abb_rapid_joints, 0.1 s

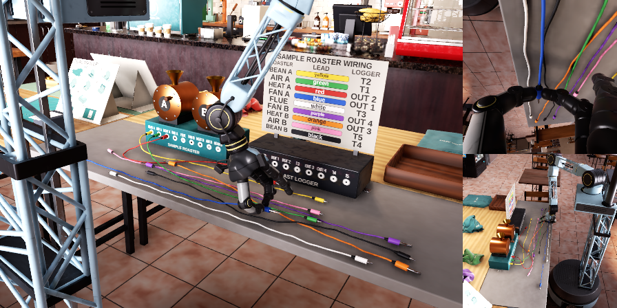R joints 46 85 12 121 26 -55 -72, 409 -281 48, 17 -40 -90, 98 11 13, 6, tips 0 -17 159, 30 105 172, 0 12 161, -30 96 176. Torso joints 818. Base. Camera -430 -820 586, 73 58 -36, 62 -78 3
MoveAbsJ [45.9,85.0,12.5,121.5,25.8,-54.5,-72.5], vmax, fine, tool0;
g_MoveTo 6.3;
Set_thumb [0.0,-17.2,158.7];
Set_index [30.3,104.7,171.6];
Set_middle [0.0,12.4,160.8];
Set_ring [-30.3,96.4,175.8];
Set_torso [818.1];
Set_base [0.0,0.0,0.0];

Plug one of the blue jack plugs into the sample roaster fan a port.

MoveAbsJ [50.5,83.9,11.0,119.3,19.5,-51.5,-71.8], vmax, fine, tool0;
g_MoveTo 0.0;
Set_thumb [0.0,-11.2,155.5];
Set_index [30.3,99.0,175.2];
Set_middle [0.0,3.4,155.7];
Set_ring [-30.3,93.9,176.9];
Set_torso [819.3];
